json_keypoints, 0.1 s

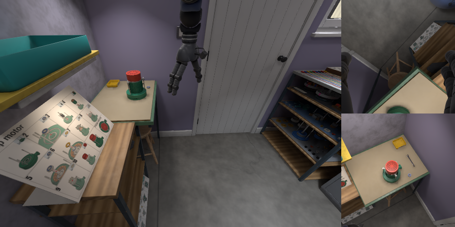R 711 -178 274, 1 -1 -100, -53 85 -1, 152, tips 0 -92 177, 15 90 178, -15 90 178. Base. Head -8 36. Camera 142 -18 534, 80 -12 -59, -15 -99 0
{"arm": {"points": [710.5, -176.0, 393.9, 756.8, -250.6, 275.1, 665.5, -104.5, 272.7], "thumb": [0.0, -91.8, 176.7], "index": [15.2, 90.2, 178.2], "middle": [-15.2, 90.2, 178.2]}, "base": [0.0, 0.0, 0.000], "head": [-0.147, 0.633]}

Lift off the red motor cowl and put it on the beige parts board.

{"arm": {"points": [705.3, -124.3, 403.6, 757.9, -193.5, 284.2, 654.2, -55.9, 283.0], "thumb": [0.0, -91.7, 176.7], "index": [15.2, 90.1, 178.2], "middle": [-15.2, 90.1, 178.2]}, "head": [-0.145, 0.632]}
